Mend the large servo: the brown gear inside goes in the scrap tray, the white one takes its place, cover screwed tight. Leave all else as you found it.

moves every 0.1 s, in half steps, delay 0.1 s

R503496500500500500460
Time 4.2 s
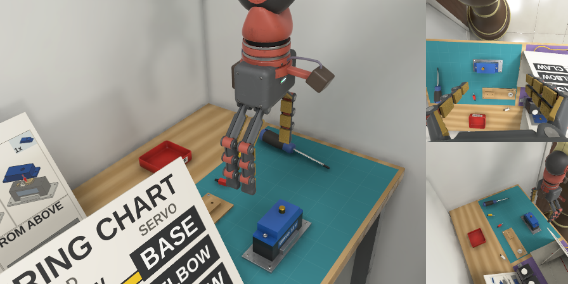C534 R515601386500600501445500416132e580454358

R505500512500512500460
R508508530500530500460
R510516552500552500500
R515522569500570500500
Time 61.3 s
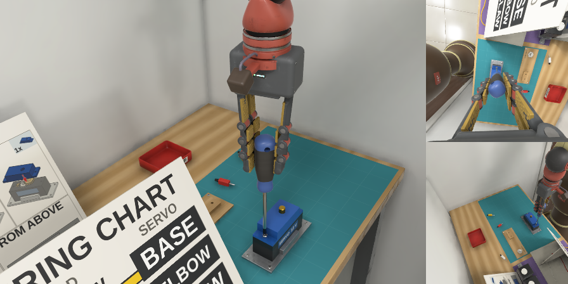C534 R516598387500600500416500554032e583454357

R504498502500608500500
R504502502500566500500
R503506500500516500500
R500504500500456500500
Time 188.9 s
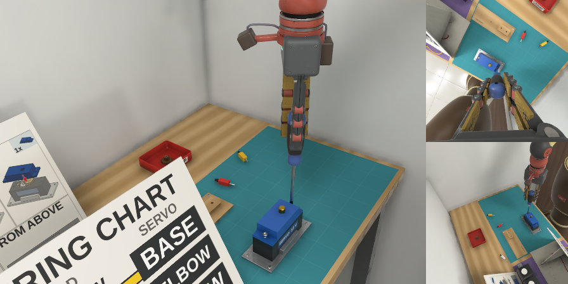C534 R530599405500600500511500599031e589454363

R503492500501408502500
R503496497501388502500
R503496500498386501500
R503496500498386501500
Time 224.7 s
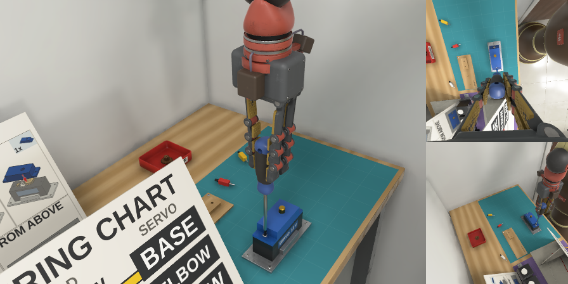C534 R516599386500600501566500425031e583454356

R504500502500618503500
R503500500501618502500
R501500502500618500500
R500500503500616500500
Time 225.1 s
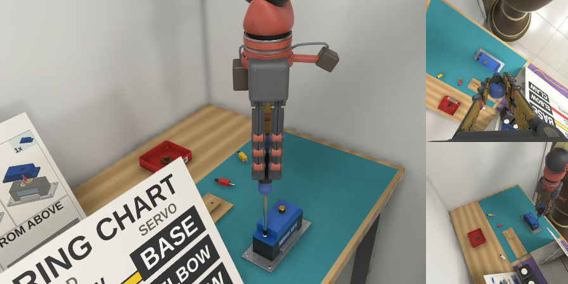C534 R516599386500600500485500401031e583454357

R503500500501616502500
R504500502501618502500
R504500502501618502500
R504500502501618502500
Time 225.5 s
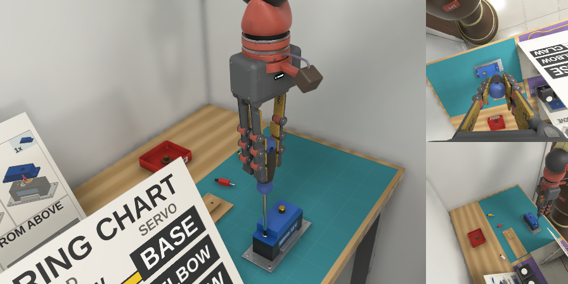C534 R516599387500600500415500448031e583455357

R504500502501618502500
R504500502501618502500
R504500502501618502500
R504500505500616500500
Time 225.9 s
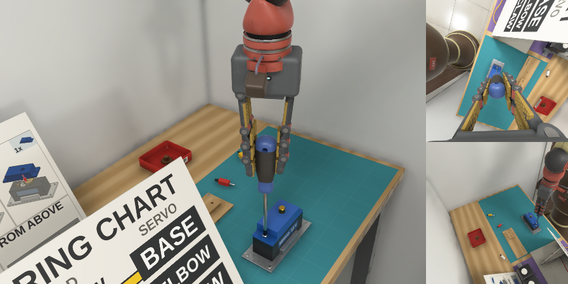C534 R516599387500600500405500532031e583455357

R501500502502616499500
R504500499503618500500
R504500499503610500500
R506500500501570502500
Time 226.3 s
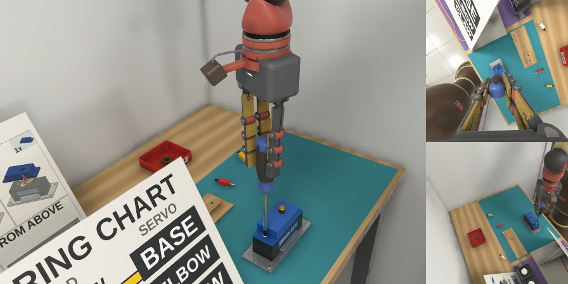C534 R516599387500600500463500593031e583455357

hold
hold
hold
R503496500
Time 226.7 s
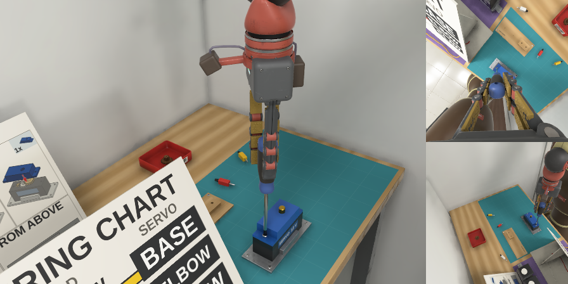C534 R516599387499600499493501600031e583454357

R504490499503492500500
R504490502501452502500
R501492502500408500500
R501496502500388500500
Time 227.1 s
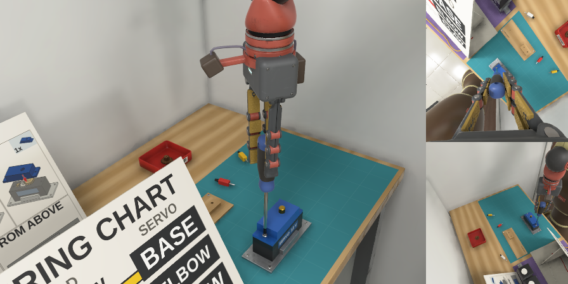C534 R516598387499600500469499595031e584454356

R500496500500386500500
R502496499500386500500
R502496499500384500500
R501496502498384501500
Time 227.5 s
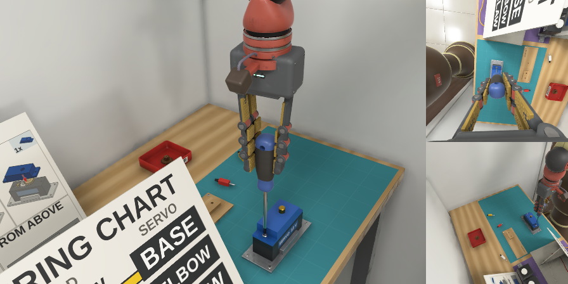C534 R516598387500600501407500538031e584454356

R501496502498384501500
R502496499500384500500
R503498500500384500500
R502496499500384500500
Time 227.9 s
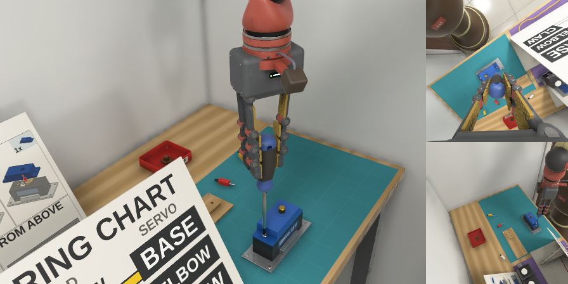C534 R516598387500600500412500453031e583454356

R502496499500384500500
R503496497500384500500
R506498500498384501500
R504496502498384501500
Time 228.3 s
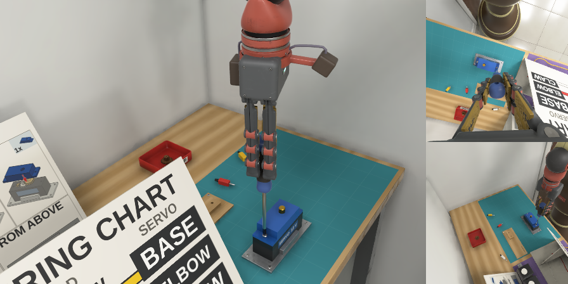C534 R515598386500600500479500402031e583454356

R503496500500386500500
R506496498501384502500
R506498498501384502500
R505496503498384501500
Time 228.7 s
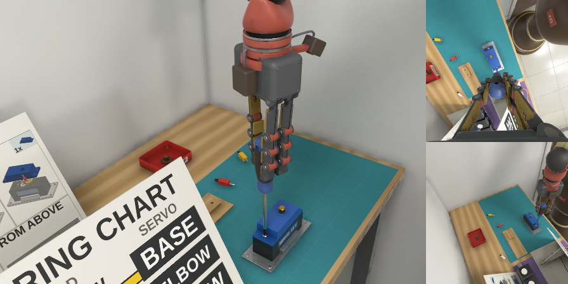C534 R516598386500600500561501421031e584454356

R504496502500384500500
R503496500500384500500
R503498500500392500500
R503502503498432501500
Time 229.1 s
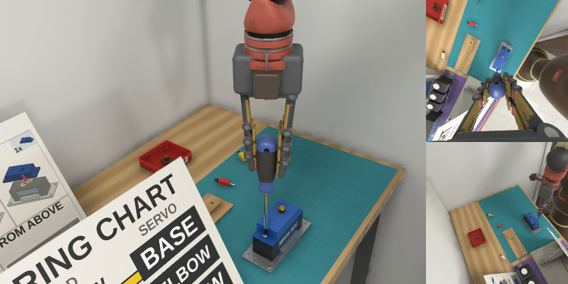C534 R516598386500600500600500496031e584454356

R504506502498484501500
R503504500500546500500
R503500500500592500500
R503500500500612500500
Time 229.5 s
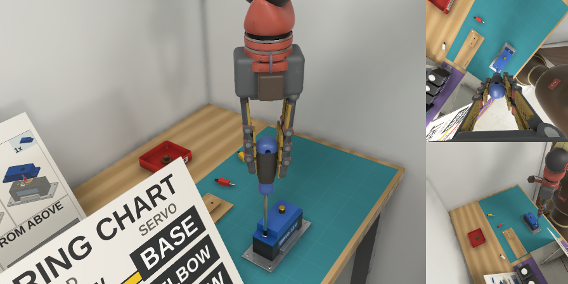C534 R516599386500600500600500491031e583454357

R503500500500618500500
R503500500500618500500
R503500500500618500500
R503500500500618500500
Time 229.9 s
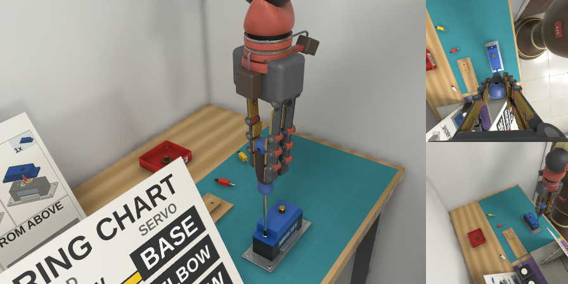C534 R516599386500600500558500418031e583454357

R501500502500618500500
R501500502500618500500
R501500502500618500500
R503500500501618502500
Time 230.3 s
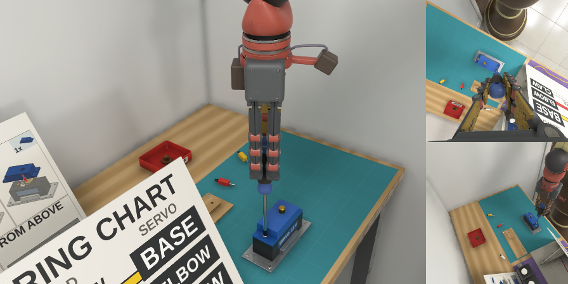C534 R516599387500600500475500403031e583455357

R503500500501618502500
R503500500501618502500
R503500503500618500500
R501500504500618500500
